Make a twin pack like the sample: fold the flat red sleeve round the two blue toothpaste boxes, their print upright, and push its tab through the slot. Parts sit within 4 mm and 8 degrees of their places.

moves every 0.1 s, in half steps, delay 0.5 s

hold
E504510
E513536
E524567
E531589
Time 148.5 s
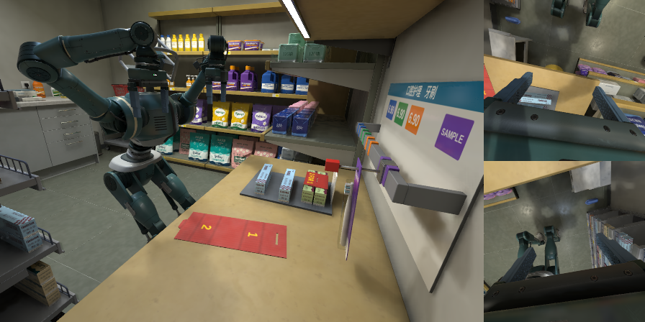C520 R427530424500600499463499407110e356496417 L472525488500600500536500593110e456487559

E532591
E525572
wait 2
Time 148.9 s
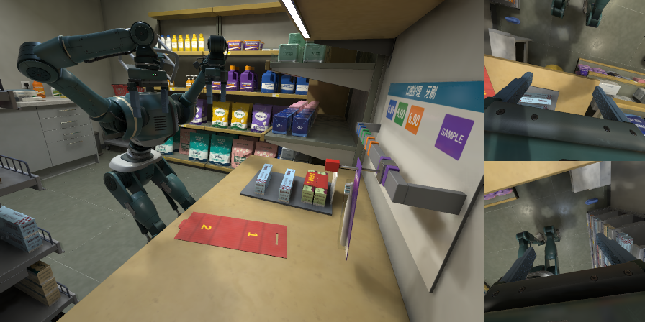C520 R427530424500600499463499407110e356496417 L472525488500600500536500593110e456487559

hold
hold
hold
hold
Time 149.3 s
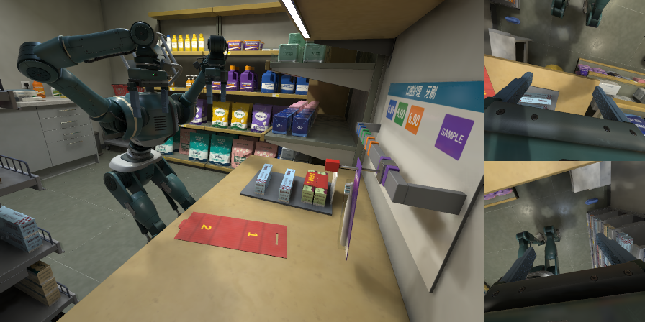C520 R427530424500600499463499407110e356496417 L472525488500600500536500593110e456487559

hold
R500498500 L500498500
R500490500e500490500 L500490500e500490500
R500478500e500478500 L500478500e500476500
R500466500e500466500 L500466500e500464500
R500458500e500458500 L500458500e500460500
R500448500e502454503 L500448500e499458498
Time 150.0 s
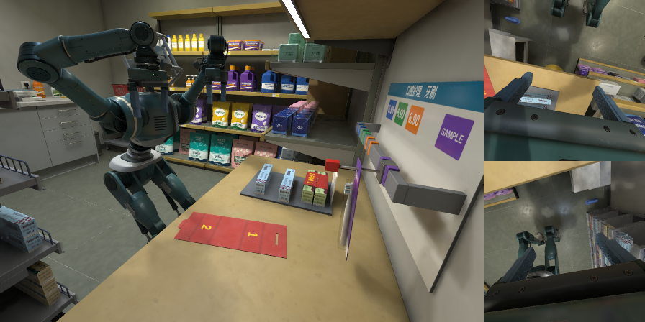C520 R427530424500600499463499407110e356496417 L472525488500600500536500593110e456487559

R500450500e502456503 L500450500e498458497
R500456500e501458502 L500458500e499460498
R500460500e500460500 L500460500e500460500
R500464500e499462498 L500464500e501460502
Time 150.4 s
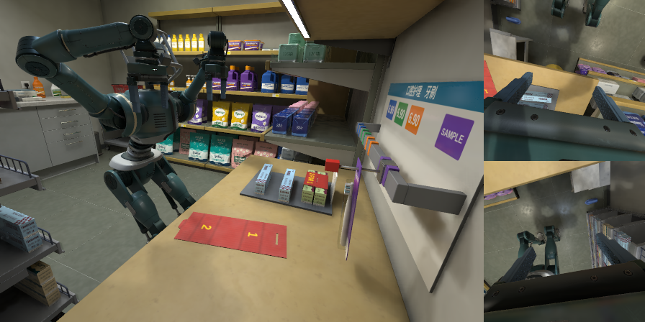C520 R427525424500600499463499407110e356492417 L472521488500600500536500593110e456482559

R500462500e499460498 L500462500e501460502
R500460500e500460500 L500460500e500460500
R500460500e500460500 L500458500e500460500
R500460500e500460500 L500460500e500460500
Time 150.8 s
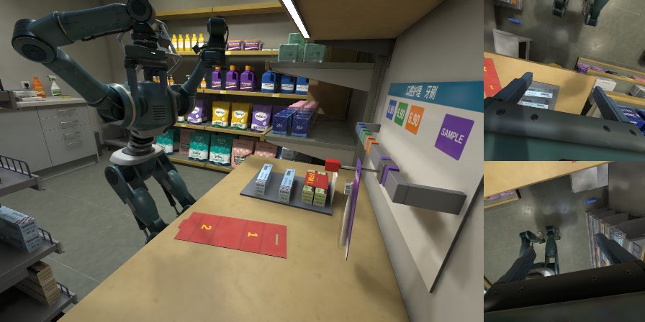C520 R427513424500600499463499407110e356480418 L472509488500600500536500593110e456471558

R500462500e500460500 L500462500e500460500
R500460500e500460500 L500462500e500460500
R500460500e500460500 L500460500e500460500
R500462500e500462500 L500462500e500460500
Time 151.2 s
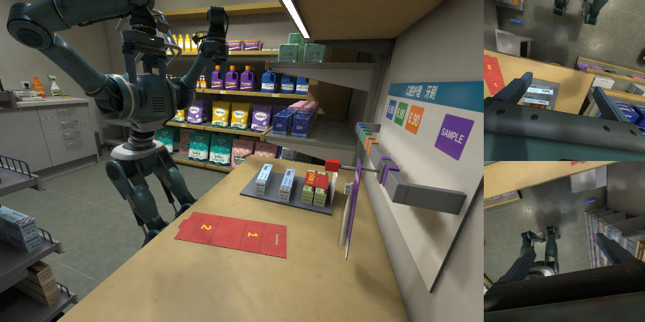C520 R427504424500600499463499407110e356471418 L472500488500600500536500593110e456462559

R500462500e500460500 L500460500e500460500
R500466500e499462498 L500466500e503460501
R500476500e498468497 L500478500e505464504
R500490500 L500490500
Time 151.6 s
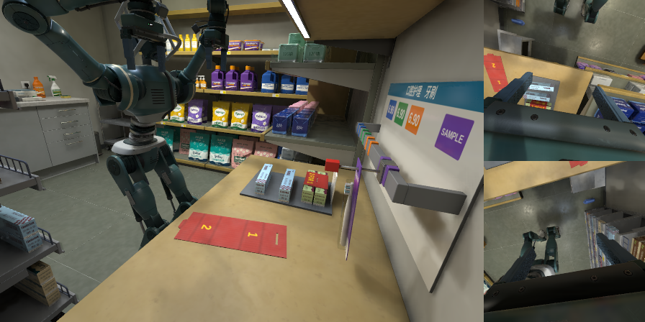C520 R427496424500600499463499407110e356464418 L472492488500600500536500593110e456455559

R500498500
hold
hold
hold
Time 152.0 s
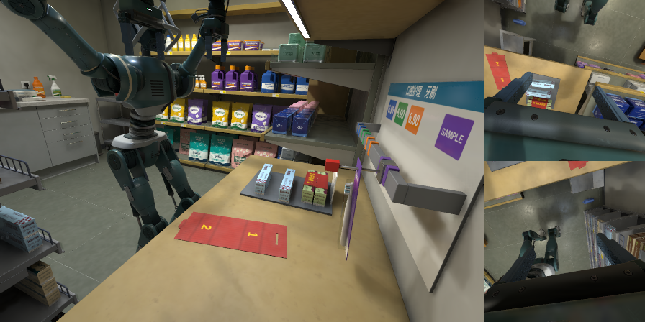C520 R427487424500600499463499407110e356454417 L472483488500600500536500593110e456444559

hold
L503502501
L506510506501504502500
L514524515502510503500
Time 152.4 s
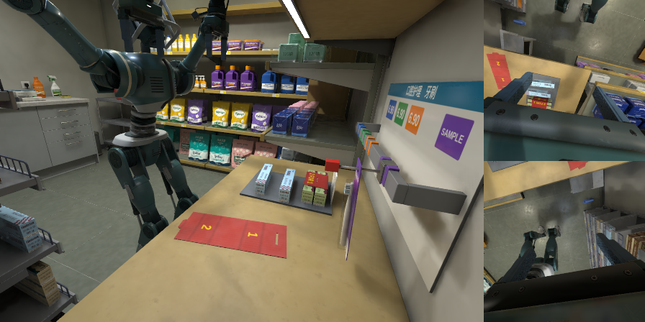C520 R427487424500600499463499407110e356454417 L472483488500600500536500593110e456444559

L520540525506518506500e538524519
L525558534507524507500e552536527
L528572539505530509500e557546535
L529584548504536510500e562556544
L527592556502540511500e565568552
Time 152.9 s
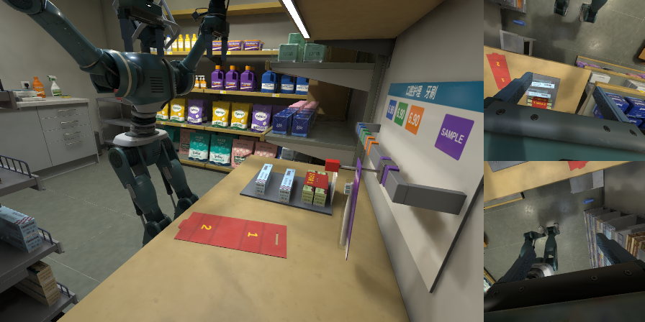C520 R427487424500600499463499407110e356454417 L473483488499600501537500593110e457444560

L523602564502544511500e562580558
L517606567499546510500e556590564
L511610571495550508500e549598573
L504610575494550506500e537602580
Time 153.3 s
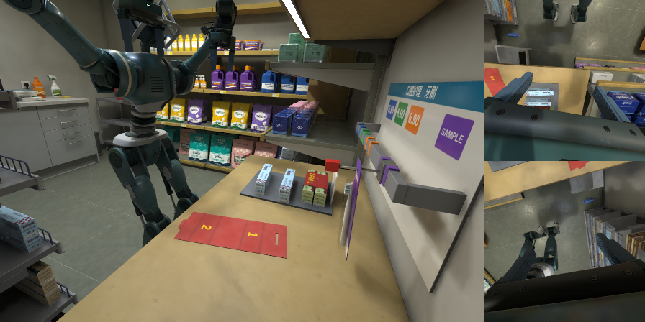C520 R427487424500600499463499407110e356453417 L479498497494600506556499583110e471455568

L497604575490548504500e523602580
L489598575489548502500e509598584
L482588574490544499500e495588580
L478580572491542496500e486584581
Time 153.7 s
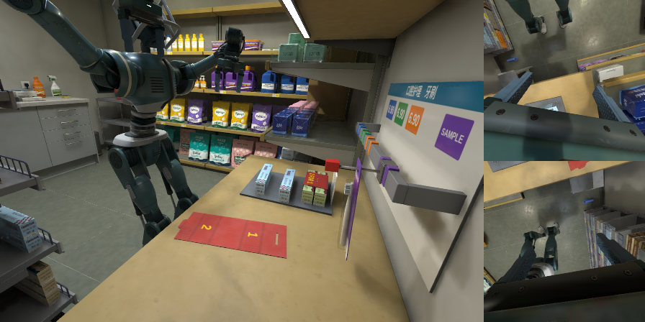C520 R427487424500600499463499407110e356453417 L483521511489599509581504559110e484475583

Re500498500 L475568567491538494500e477572577
L472558562493534493500e471556572
L472546554496530493500e470546558
L475536548496526493500e469536552
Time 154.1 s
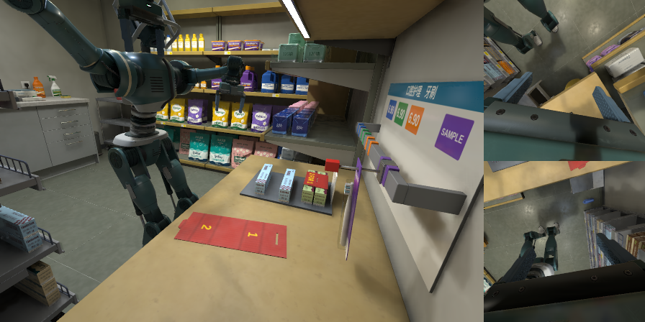C520 R427487424500600499463499407110e356454417 L482544527489599506596509525110e486496602

L479526539497520495500e472526543
L483518529500514496500e479518531
L488512519500510496500e486508523
L495506510499506498500e491504512
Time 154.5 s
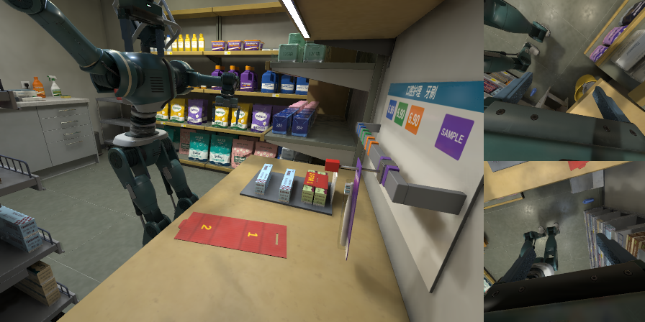C520 R427487424500600499463499407110e356453417 L477558541495600502600506499110e482507614

hold
hold
hold
hold
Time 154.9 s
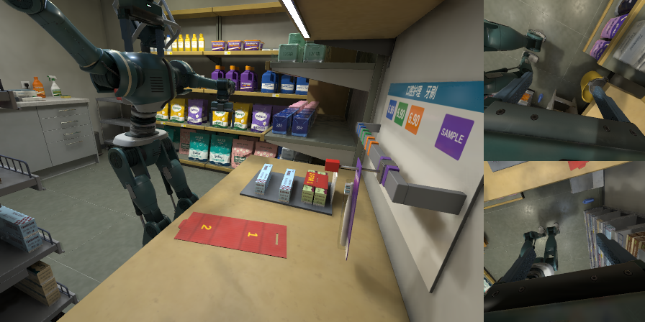C520 R427487424500600499463499407110e356453417 L472564550500600500598500482110e475514625

B502500500
B511498501
B525496503
B539495505
L505502497 B550493507
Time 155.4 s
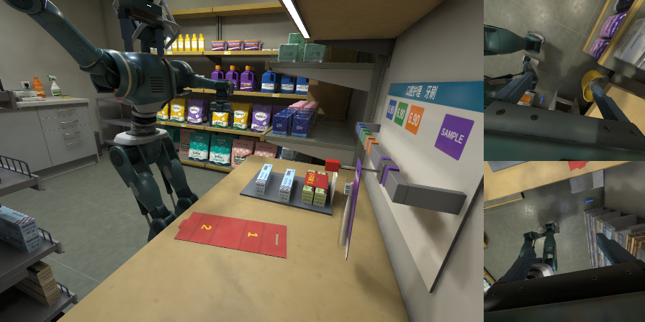C520 R427487424500600499463499407110e356453417 L471565551500600500598500480110e474514626

B556492507
B558492507
B555492507
B549493506
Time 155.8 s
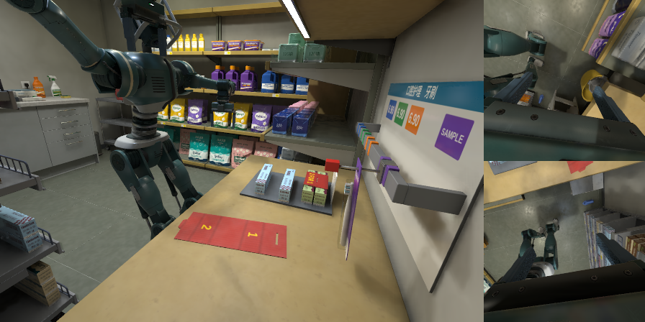C520 R431486422501600499464499407110e360453415 L475564549500600500598500481110e479514623

B538495505
B525497503
B510498501
B501497501
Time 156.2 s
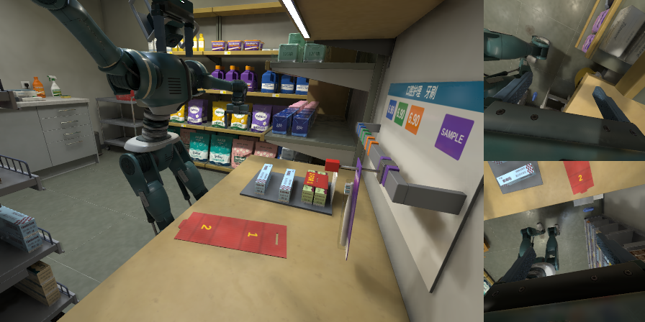C520 R455487411500600499466499406110e384453403 L496564539500600500598500483110e498514614

B498493501
B500487501
B501481502
B501476503
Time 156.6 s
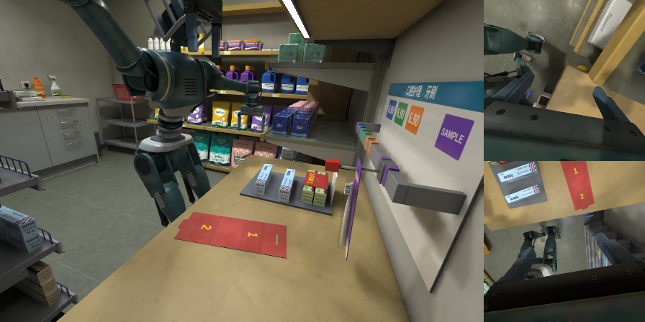C520 R474487403500600499467499406110e402453394 L513565532500600500599500484110e513514606

B502472504
B502469504
B502467504
B502465504
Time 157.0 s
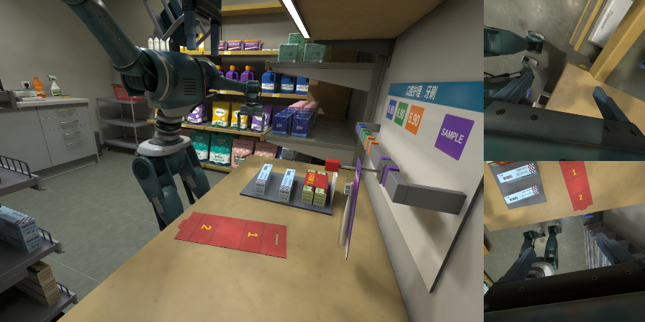C520 R472487400500600499467499405110e401453389 L511565528500600500599500485110e510514602

B501465505
B501466505
B501467504
B502469503
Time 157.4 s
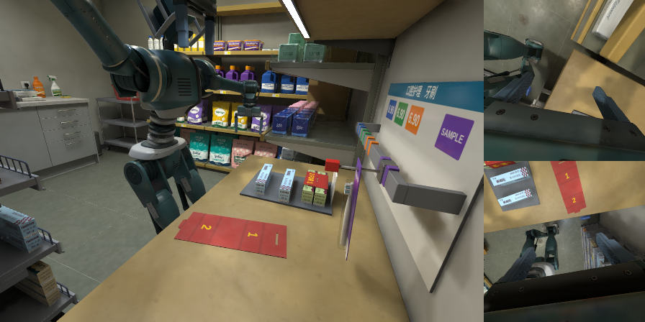C520 R470487389500600499468499405110e398453376 L507565517500600500599500486110e505514590

B501473503
B501477503
B501482503
B501487502
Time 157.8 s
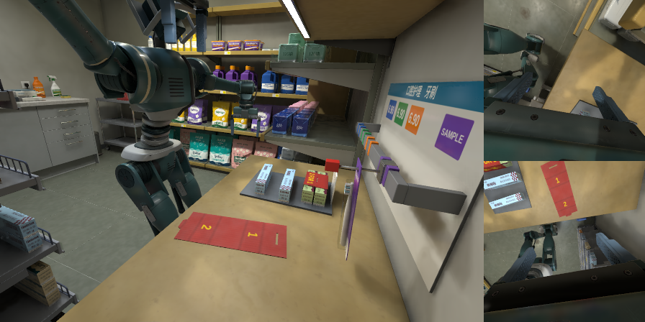C520 R467487376500600499470499405110e396453364 L503564505500600500599500487110e501514580

B500493501
hold
hold
hold
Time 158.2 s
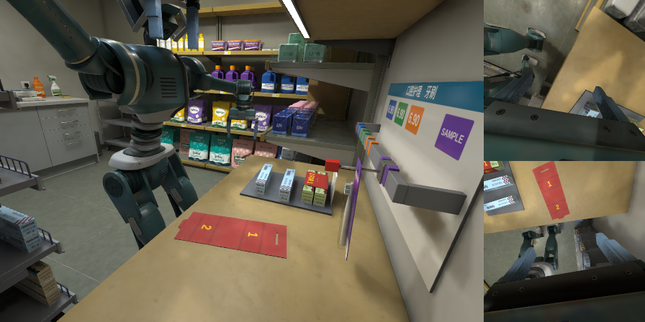C520 R465487365500600499471499404110e394453352 L499564494500600500599500488110e497514569

hold
hold
hold
hold
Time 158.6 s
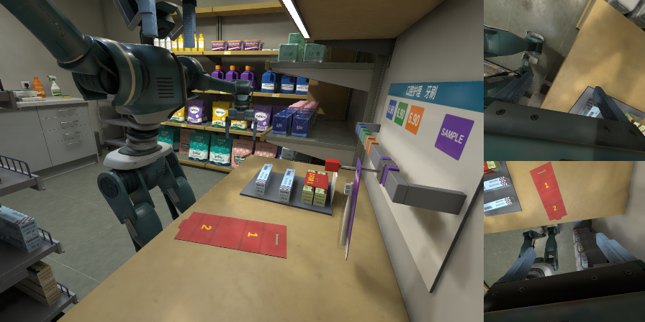C520 R465487361500600499471499404110e394453349 L498564491500600500599500488110e495514566

hold
R498502496
R493508490501502502500
R487516484504506503500e487510493
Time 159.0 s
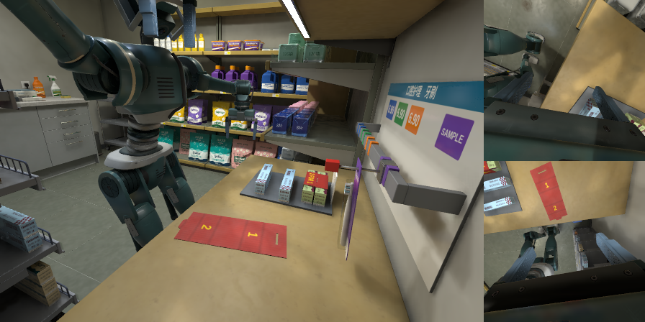C520 R465487362500600499471499404110e394453349 L498564491500600500599500488110e495514566

R481522476504506503500e480514492
R477528471504508504500e477522489
R473538469507508505500e475528486
R468546467508508507500e471532483
R464554469510508506500e470538481
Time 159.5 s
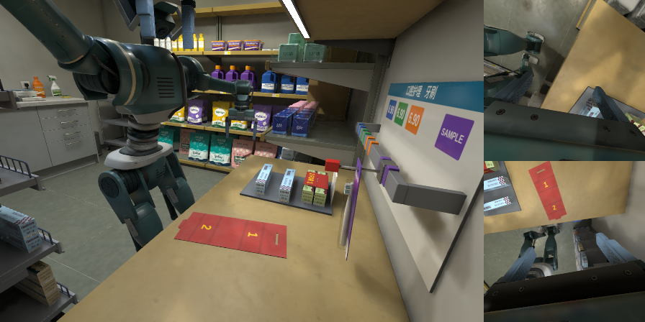C520 R463489360499600500469500405110e393455348 L498564491500600500599500488110e495514566

R463564472513508507500e472546480
R462574479514506511500e474552480
R464578487515504512500e478554480
R465584497517500512500e481560480
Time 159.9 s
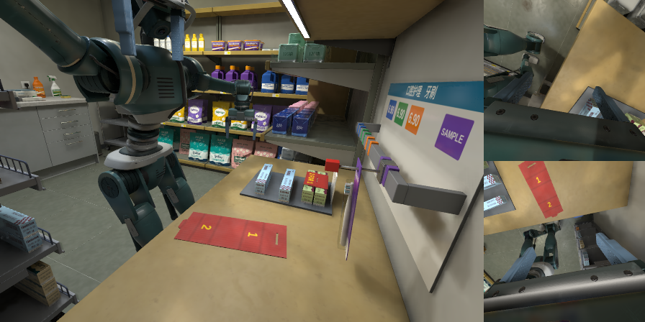C520 R458495354497600505464503407110e389459346 L498564491500600500599500488110e495514566

R471588505518498509500
R490584507519498502500e492574479
R515576504514496493500e503582479
R537570506512494487500e519582479
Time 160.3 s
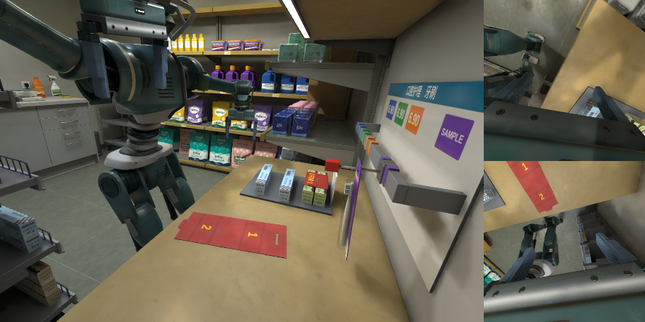C520 R450510348490598515459510409110e382469341 L498565491500600500599500488110e495514566

R550566515509494487500e529580481
R562570520505494488500e543584483
R571576525498494492500e563582486
R576580531494492496500e574568492
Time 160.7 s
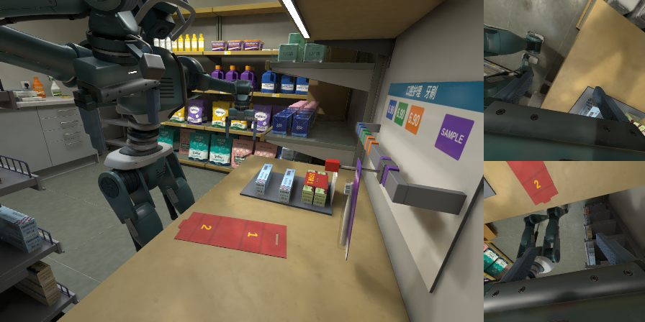C520 R447531349488595530460523411110e380489335 L498564491500600500599500488110e495514566

R579570536489490496500e581552497
R577560542485488496500e584540502
R574550545482486496500e584532507
R569538544481486494500e580524511
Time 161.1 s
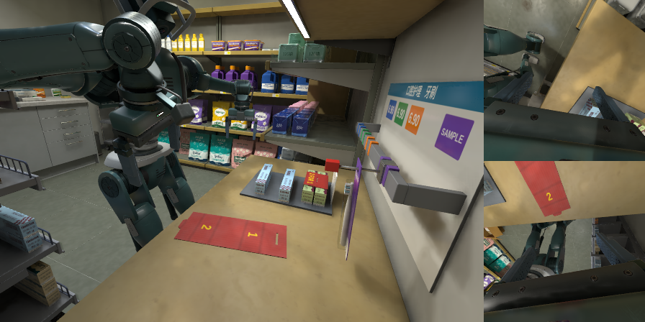C520 R458545352494594534466530411110e386503332 L498564491500600500599500488110e495514566

R563528540481486494500e572514513
R557522536483486493500e565506514
R550516533483488493500e558498513
R543510528486490494500e549494513
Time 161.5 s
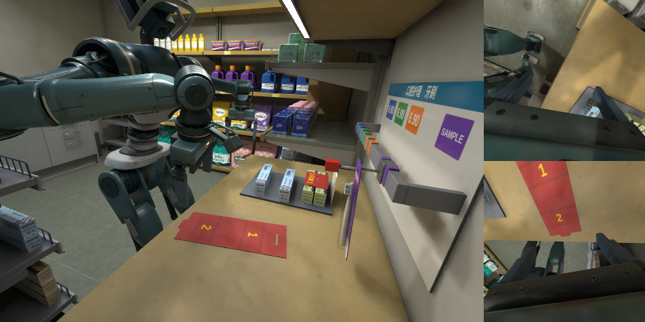C520 R478561361494597522476520405110e409517332 L498564491500600500599500488110e495514566

R533506521487492493500e540496513
R523504515490494494500e527496509
R514502511494496496500e519496506
R506500504497498499500
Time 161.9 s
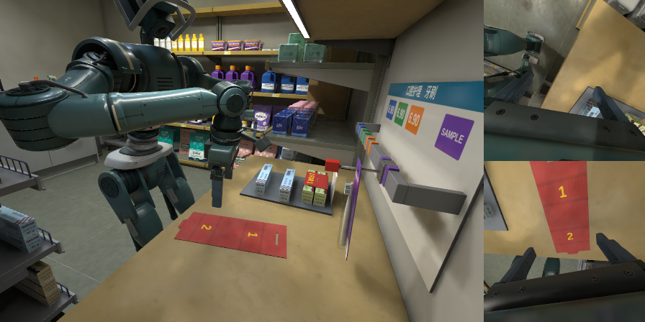C520 R491566370497600508487508401110e424519335 L498565491500600500599500488110e495514566

hold
hold
hold
B500499494
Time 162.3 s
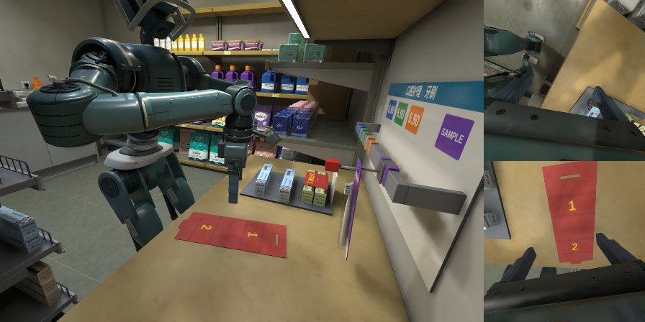C520 R496567373500600500492500400110e431518338 L498565491500600500599500488110e495514566

B499496479
B498492462
B497489450
B497489449
B497490457
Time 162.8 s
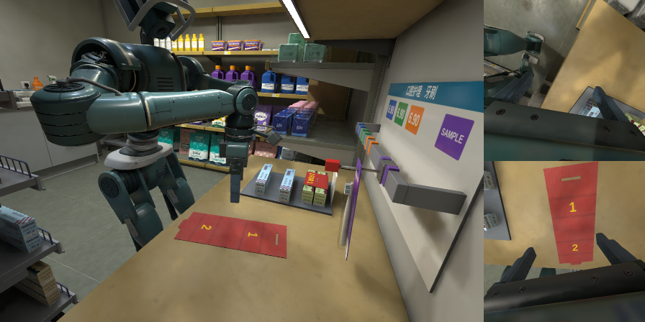C520 R496567373500600500491500400110e430518337 L499565490500600500599500488110e496514565

B498494474
hold
hold
hold
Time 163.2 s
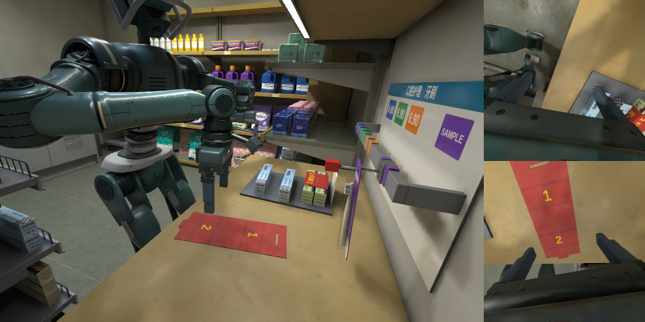C520 R482567360500600500480500402110e416518333 L499564476500600500597500476110e503514554

hold
hold
R517512512500498500470 L521502481500500500460
R538524526500496500500 L544506461500500500460
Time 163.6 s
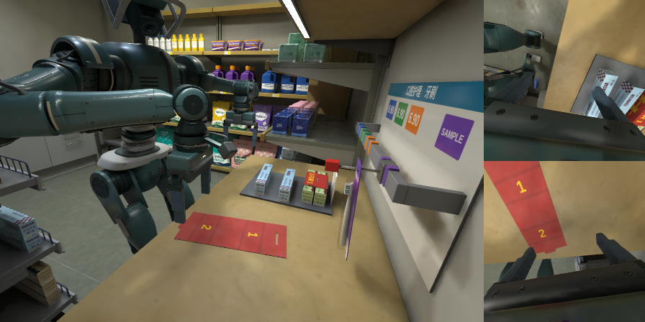C520 R474567353500600500473500404110e403518331 L498565469500600500595500470110e509514543

R552534535500496500500 L565508443500498500460
R559536541500496500500 L577510433500498500460
R561538544500494500500 L579510429500498500465
R560538542500494500500 L574510433
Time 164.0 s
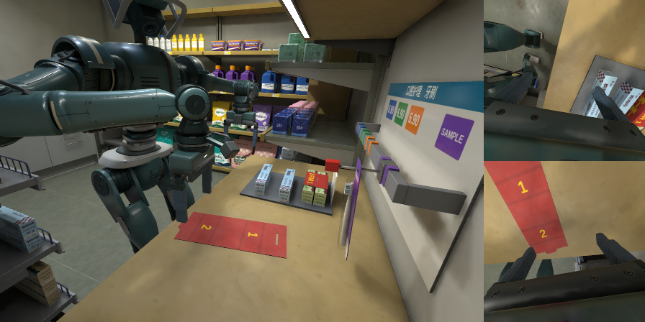C520 R475568355500600500474500403106e405518331 L499565467500600500595500470109e510515541

R548530533499496498500 L560506446
R534522524499496498500 L542504463
R518510514 L523502480
hold
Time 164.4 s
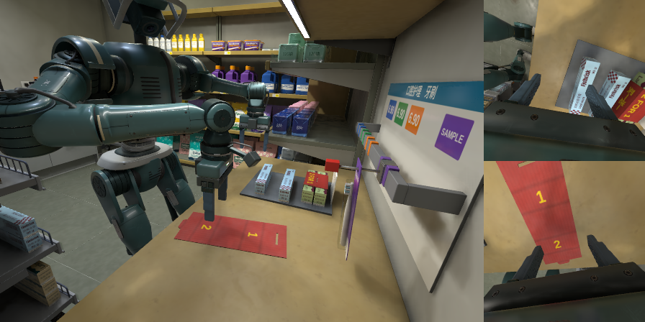C520 R488576363500600500478500403080e418523337 L515567453499600500596501471073e514517528

hold
hold
R497506502510500497500 L493528488499498498500
R495512506519500495500 L486558475499496498500e499520478
